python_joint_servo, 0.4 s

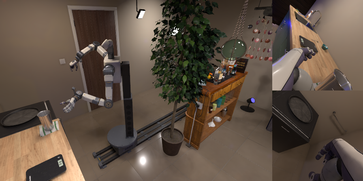R joints 131 39 -119 115 78 -63 50, 547 -147 1254, 12 -27 -96, 92 40 0, 20, tips 15 22 124, 15 72 126, 6 43 74, -10 41 65, -21 39 59. L joints 1 12 2 114 -62 -78 145, 504 476 1096, 83 52 -18, 53 -85 -1, 96, tips 15 22 117, 21 -117 118, 4 -116 119, -13 -117 115, -28 -114 95. Torso joints 829. Base. Camera -109 1651 1801, -6 -90 -44, -100 8 -2
right.servo_j([2.291, 0.682, -2.074, 2.005, 1.366, -1.097, 0.866])
right.gripper.move(0.020)
right.move_thumb(0.015, 0.022, 0.124)
right.move_index(0.015, 0.072, 0.126)
right.move_middle(0.006, 0.043, 0.074)
right.move_ring(-0.010, 0.041, 0.065)
right.move_little(-0.021, 0.039, 0.059)
left.servo_j([0.021, 0.211, 0.036, 1.990, -1.080, -1.365, 2.539])
left.gripper.move(0.096)
left.move_thumb(0.015, 0.022, 0.117)
left.move_index(0.021, -0.117, 0.118)
left.move_middle(0.004, -0.116, 0.119)
left.move_ring(-0.013, -0.117, 0.115)
left.move_little(-0.028, -0.114, 0.095)
torso.move(0.829)
base.move(0.000, 0.000, 0.000)

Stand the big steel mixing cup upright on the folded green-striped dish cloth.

finish()
